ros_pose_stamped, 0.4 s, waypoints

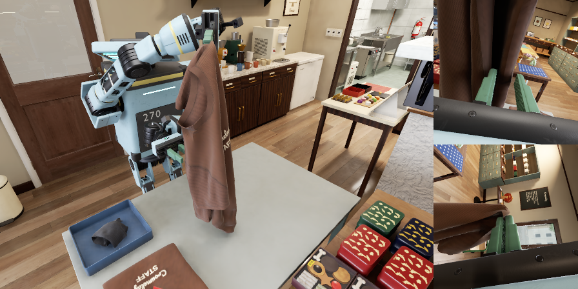R 568 -85 1552, 69 -70 -18, 13 -12 98, 2. L 544 -169 1205, 100 2 -3, 2 -100 0, 30. Base. Camera 1108 -527 1649, -64 57 -51, 66 75 0
right_pose: {position: {x: 0.5683, y: -0.0853, z: 1.5521}, orientation: {x: 0.709, y: 0.294, z: 0.240, w: 0.594}}
right_gripper: {position: 0.0022}
left_pose: {position: {x: 0.5444, y: -0.1688, z: 1.2049}, orientation: {x: -0.717, y: -0.007, z: -0.697, w: 0.010}}
left_gripper: {position: 0.0299}
base: {forward: 0.0000, left: 0.0000, turn_left: 0.000}

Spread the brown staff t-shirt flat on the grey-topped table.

right_pose: {position: {x: 0.5685, y: -0.0854, z: 1.5516}, orientation: {x: 0.709, y: 0.295, z: 0.241, w: 0.594}}
right_gripper: {position: 0.0000}
left_pose: {position: {x: 0.5654, y: -0.1685, z: 1.2049}, orientation: {x: -0.717, y: -0.007, z: -0.697, w: 0.010}}
base: {forward: 0.0004, left: 0.0002, turn_left: 0.000}
